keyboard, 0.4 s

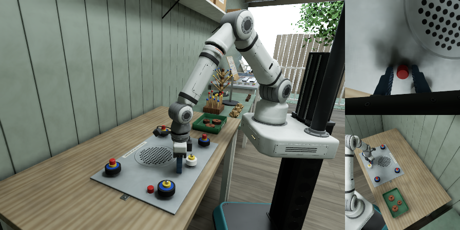R 34 433 641, 0 100 1, 4 -1 100, 34. Base. Camera 448, 1 32 95, 100 -2 0

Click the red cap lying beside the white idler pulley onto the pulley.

> d1 x24
